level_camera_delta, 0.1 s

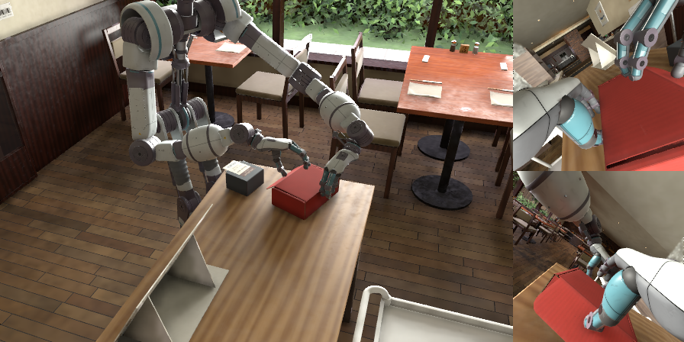R 141 998 1557, 51 81 -30, 75 -59 -32, 92, tips 21 1 153, 30 113 155, 6 113 155. L 266 1043 1462, -19 96 -19, 55 27 79, 40, tips 20 -28 153, 30 -88 155, 5 -88 154. Base. Camera 1111, -1 54 84, 100 1 0

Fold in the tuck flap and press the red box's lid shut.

R501504498499499498499t500501501i500500500m500500500 L500500499500500500499t502500500i500500500m500501500 B500500500
